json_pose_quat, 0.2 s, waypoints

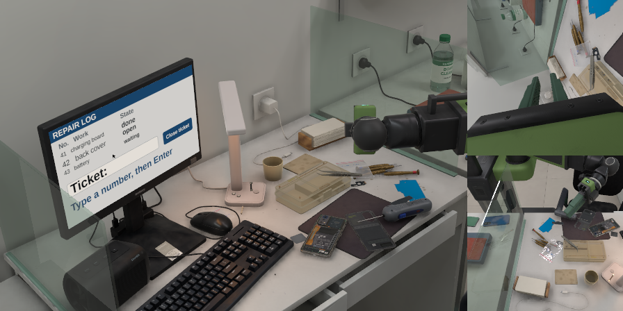R 362 -487 199, -65 -65 -40, 28 28 -92, 24. Camera 1571 524 1010, -54 -68 -49, -76 65 -5
{"arm": {"position": [0.362, -0.487, 0.199], "rotation": [0.210, -0.321, -0.771, 0.508], "gripper": 0.024}}

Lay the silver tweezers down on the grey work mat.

{"arm": {"position": [0.361, -0.487, 0.196], "rotation": [0.211, -0.321, -0.771, 0.509]}}
